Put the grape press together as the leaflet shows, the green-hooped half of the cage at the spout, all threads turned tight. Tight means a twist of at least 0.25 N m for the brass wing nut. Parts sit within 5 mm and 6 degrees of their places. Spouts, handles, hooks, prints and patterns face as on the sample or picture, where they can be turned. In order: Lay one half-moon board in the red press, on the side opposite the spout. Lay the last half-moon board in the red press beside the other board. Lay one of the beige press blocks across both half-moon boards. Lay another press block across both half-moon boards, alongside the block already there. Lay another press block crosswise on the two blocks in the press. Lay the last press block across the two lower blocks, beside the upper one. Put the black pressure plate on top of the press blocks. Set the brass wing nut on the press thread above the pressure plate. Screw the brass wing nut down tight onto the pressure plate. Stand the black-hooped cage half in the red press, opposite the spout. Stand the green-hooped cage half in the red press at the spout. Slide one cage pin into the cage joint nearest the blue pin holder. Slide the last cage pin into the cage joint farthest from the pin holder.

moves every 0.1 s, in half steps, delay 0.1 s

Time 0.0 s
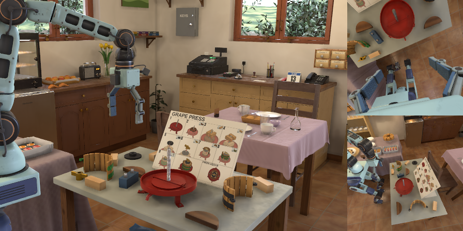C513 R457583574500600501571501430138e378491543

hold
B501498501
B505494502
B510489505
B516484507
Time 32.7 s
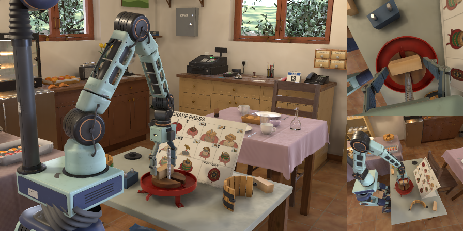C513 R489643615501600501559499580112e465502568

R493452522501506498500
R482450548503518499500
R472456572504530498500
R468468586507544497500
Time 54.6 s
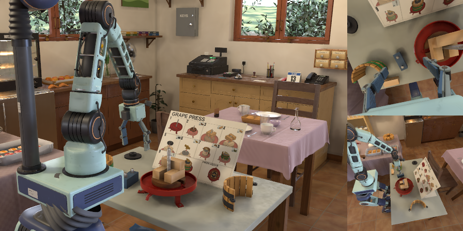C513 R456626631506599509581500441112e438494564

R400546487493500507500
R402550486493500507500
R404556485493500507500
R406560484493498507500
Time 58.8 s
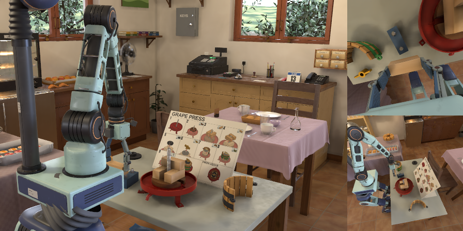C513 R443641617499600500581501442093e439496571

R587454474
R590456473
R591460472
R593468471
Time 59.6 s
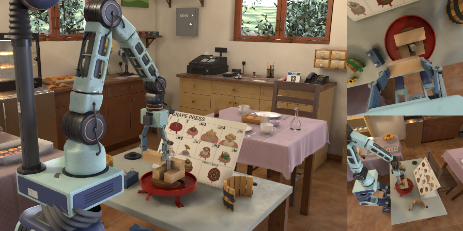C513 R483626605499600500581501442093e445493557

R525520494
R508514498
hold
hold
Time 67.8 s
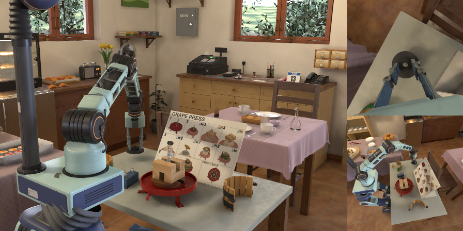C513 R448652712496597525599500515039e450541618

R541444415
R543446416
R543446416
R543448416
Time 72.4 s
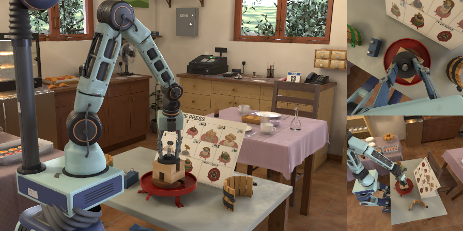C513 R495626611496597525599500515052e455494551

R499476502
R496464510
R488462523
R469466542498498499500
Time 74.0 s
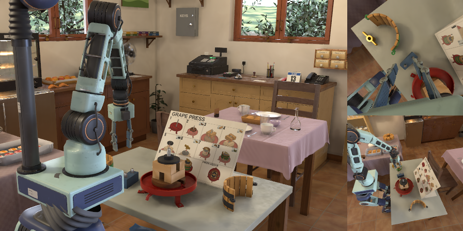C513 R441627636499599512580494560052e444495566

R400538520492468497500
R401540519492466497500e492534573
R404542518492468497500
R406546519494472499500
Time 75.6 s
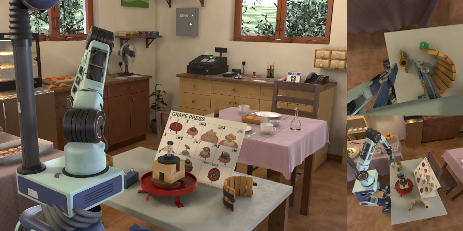C513 R394653646500600500545500589050e431516602

R497534493500498500500
R499542494
R499536497
R499526497
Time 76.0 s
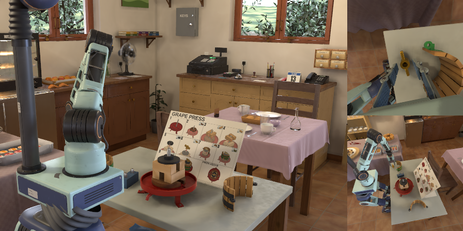C513 R393659644500600500545500590049e429519605

R500514500502500501500
R500508500
hold
hold
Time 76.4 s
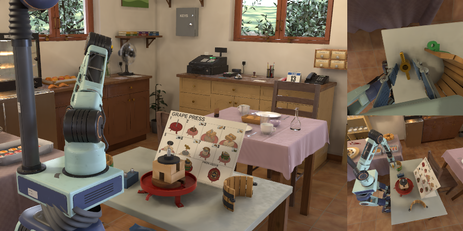C513 R393663644500600500545500590049e428521607

hold
R500500500500500500469
hold
hold
hold
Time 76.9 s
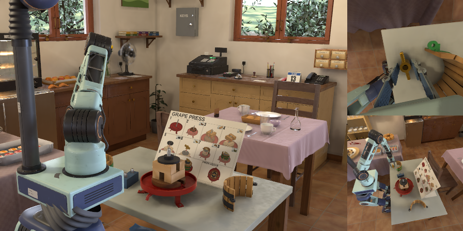C513 R393663644500600500545500590036e428521607

hold
hold
R500494500
R503482499
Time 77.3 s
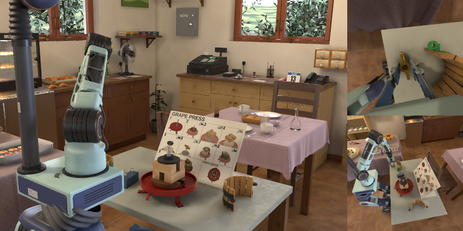C513 R393663644500600500545500590031e428521607

R515464495
R534446491
R552434485
R569430480
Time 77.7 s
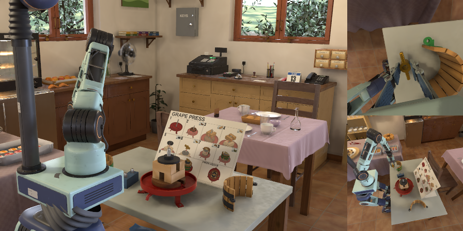C513 R397657643500600501544500590031e432516603

R579432476498498499500
R581436475
R582438474498498499500
R583440472
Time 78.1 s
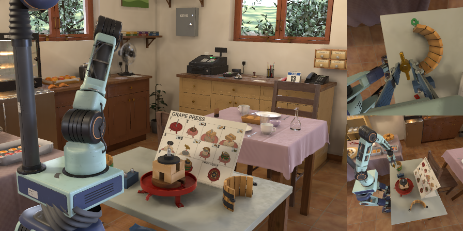C513 R413642638500600501544500590031e442506588

R583444472500498500500
R583446472
R586444471498498499500
R586446471498498499500
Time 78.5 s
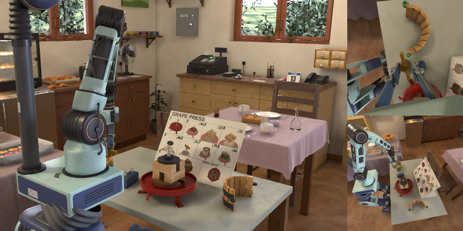C513 R431630633499600501542499591031e447498571

R586450471498496499500
R587452470
R590454469
R593456468498498499500
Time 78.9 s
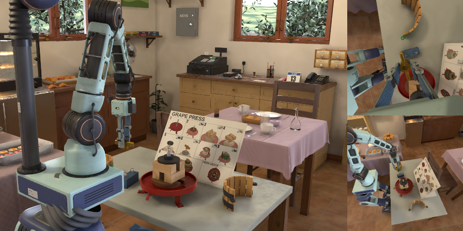C513 R450619626499600500541500591031e445493558

R596460468
R593466468500498500500
R594470467501498498500
R595476465499498497500
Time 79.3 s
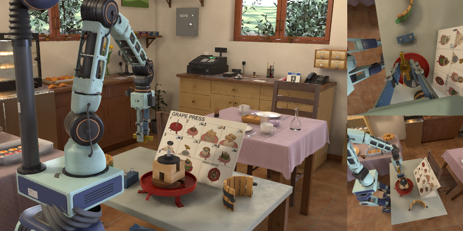C513 R470610619499600500539500592031e443492551

R594486467
R586500471
R563512478
R533518488
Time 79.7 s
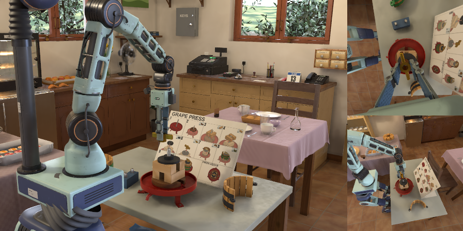C513 R490607612499600500539500592031e447493550

R513516494
hold
R500500500
hold
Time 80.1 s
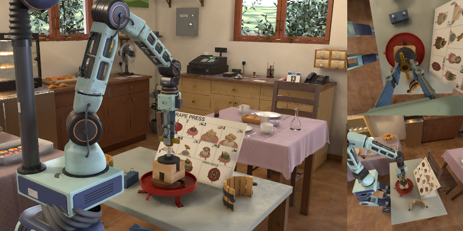C513 R495611611500600500539500592031e451493551

hold
R497504501502498501500
R497512501502496501500
R499514502
R499514502
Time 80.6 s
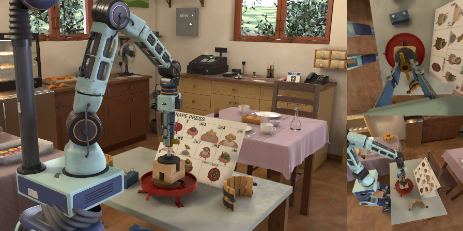C513 R495612611499600501537499593031e451494551

R500510500
R501506498500504500500
R500502500500520500500
R500500500500544500500
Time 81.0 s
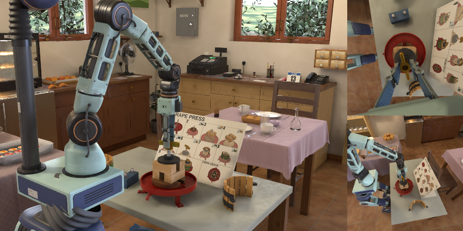C513 R495614611499600501538500593031e453494552

R500500500500570500500
R500500500500592500500
R500500500500600500500
R500500500500602500500
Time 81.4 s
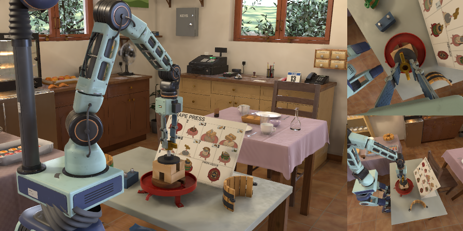C513 R495615611500600501577500564031e452494553

R500500500500602500500
R500500500502602501500
R500500500502600501500
R498500499499600502500
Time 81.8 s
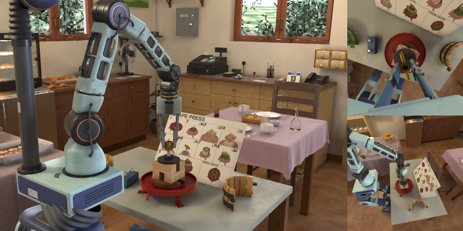C513 R495615611500600501600500493031e450494554

R498500499499600502500
R498500499501602503500
R498500499501604503500
R498500499501602503500
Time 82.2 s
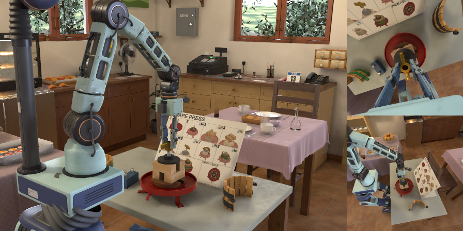C513 R495615611500600501568500427031e449494555

R498500499502602501500
R497500501500600500500
R497500501502582501500
R497500501502560501500
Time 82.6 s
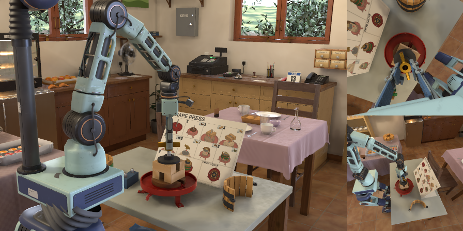C513 R495615611500600500500500400031e448494557

R497500501502532501500
hold
hold
R497500501500500500540
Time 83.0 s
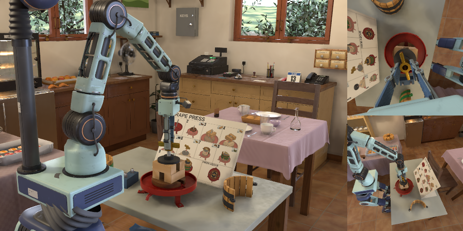C513 R495615611500600500472501404031e448494557

R497500501500500500540
R497500501502500501540
R500500500502500501540
R503500499500500500540
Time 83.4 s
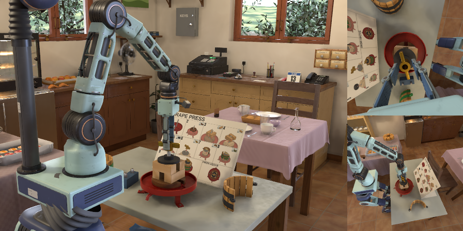C513 R494615611500600501471501404050e448494557

R502500501500498500540
R500500500
R500500500500500500500
R498500499500496500500
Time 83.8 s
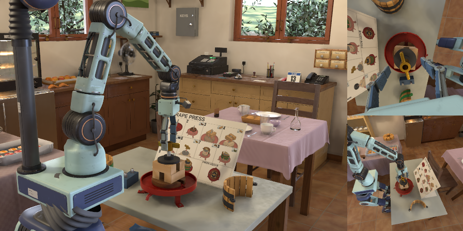C513 R495615611500600501472501404104e448494557

R493500500500476500500
R487500499500450500500
R484500492498420499500
R482500484498400499500
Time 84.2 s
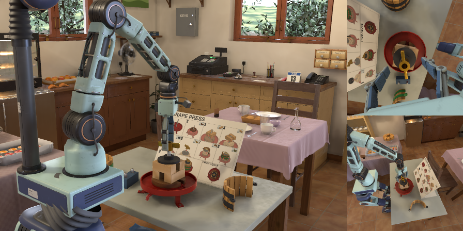C513 R493615611500600501490501401104e447493556

R486500473499390502500
R498500466499388502500
R513500464499390502500
R528500466499392502500
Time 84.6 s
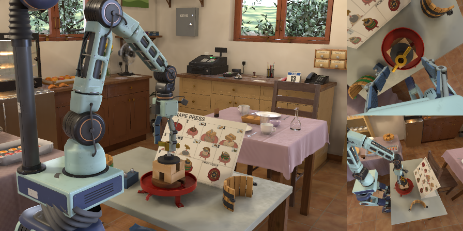C513 R491615605500600500563500423104e445492553

R542500481500404500500e525504494
R547500501500420500500
R528500527500454500500
R506500551
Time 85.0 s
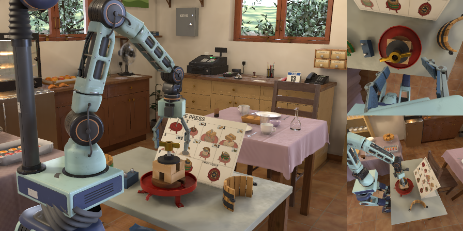C513 R499615601499600500598501483104e449493551

R504502566498498499500
R518504570
R544504562
R563502539
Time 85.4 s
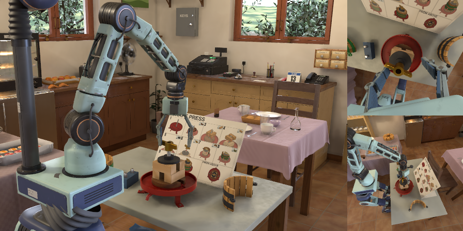C513 R501616614499600499600501490104e457496558

R573502503
R571502473
R551502445
R526502429
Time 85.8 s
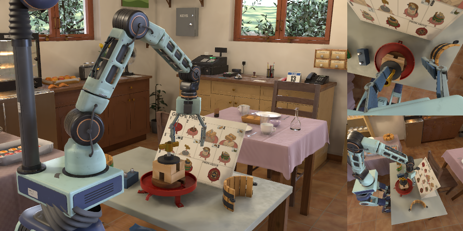C513 R515616617499600499599501490104e466501561

R490502425
R460502435
R437502461
R426502490
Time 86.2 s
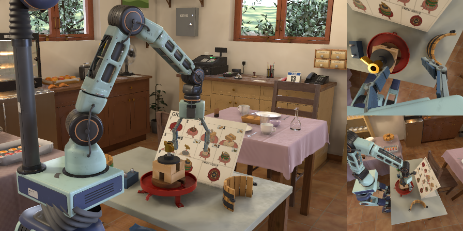C513 R515617602499600500599501490104e461497554

R429502524
R442502551
R473504570
R503504575
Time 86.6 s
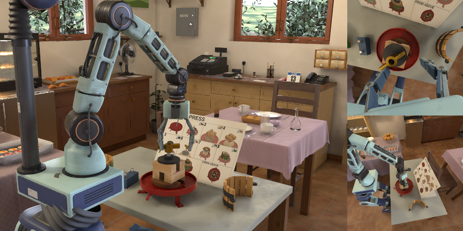C513 R501617605500600500599500490103e453494554

R537504565
R560502547
R573502512
R573502482
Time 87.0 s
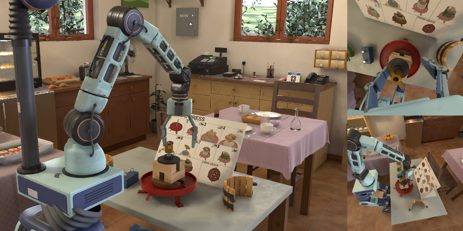C513 R507618619499600499600501490104e462499562

R558502452
R535502432
R499502426
R468502431
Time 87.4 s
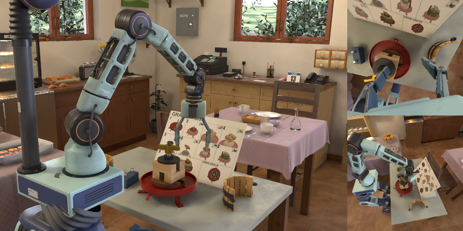C513 R519618610499600500599501490104e467500559

R441502454
R426502480
R427502516
R439504545
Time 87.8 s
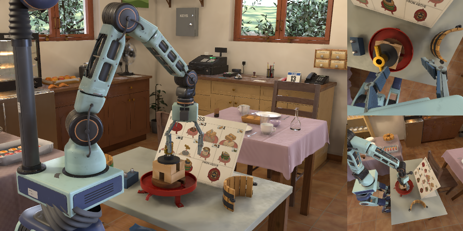C513 R508619600500600500599500490103e457495553

R466504566
R496504575
R530502568
R554502553e554526527
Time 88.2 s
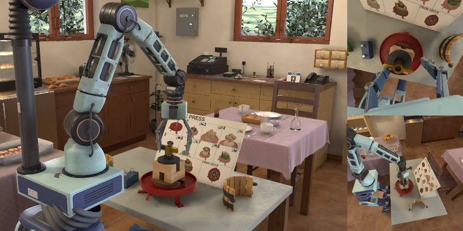C513 R500620612500600499599500490104e457496558

R572502521
R576502488
R562502456
R540502435
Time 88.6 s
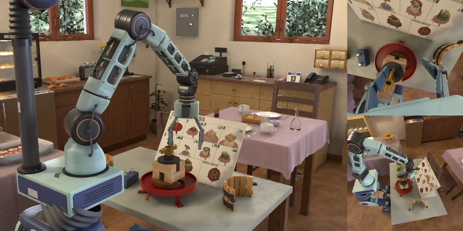C513 R514620618499600499599501490104e468502562

R506502426
R476502429
R447502448
R431502478
